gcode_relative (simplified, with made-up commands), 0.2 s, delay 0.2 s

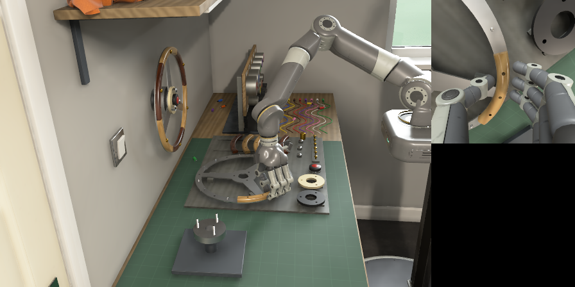R 554 190 50, -5 6 -100, -68 73 8, 30, tips 0 -27 176, 30 25 178, 0 26 178, -30 24 178. Base. Camera 473 1546 879, 18 -89 -43, -98 -17 -6

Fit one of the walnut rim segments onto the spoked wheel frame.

G91 G1 X1.7 Y-3.7 Z18.1 A0.0 B0.0 C-1.0 S28.7
M100 (thumb) 0.0 -1.1 0.0
M100 (index) 0.0 1.2 0.0
